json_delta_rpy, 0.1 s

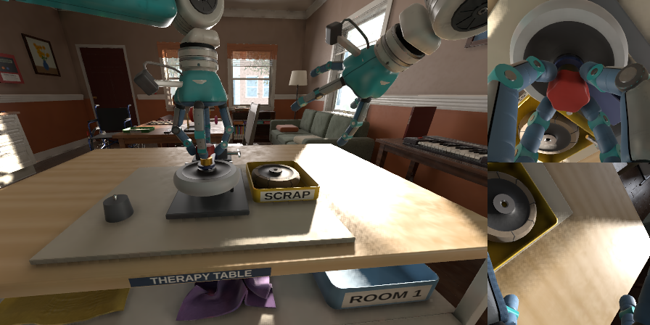R 547 -235 209, 76 23 -60, 29 -96 0, 126, tips 0 -82 118, 82 0 118, 0 82 118, -81 0 118. L 500 18 141, -2 0 -100, 4 100 0, 30, tips 0 21 124, 22 0 124, 0 -22 124, -22 0 123. Camera 169 -12 234, 93 -12 -35, -13 -99 0

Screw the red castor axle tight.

{"left": {"rotation": {"roll": -0.3, "pitch": 0.0, "yaw": -12.2}, "grip": 0.12, "thumb": {"thumb_x": 0.0, "thumb_y": -6.6, "thumb_z": -3.4}, "index": {"index_x": -6.0, "index_y": 0.0, "index_z": -3.7}, "middle": {"middle_x": 0.0, "middle_y": 8.2, "middle_z": -3.7}, "ring": {"ring_x": 5.9, "ring_y": 0.0, "ring_z": -3.7}}}
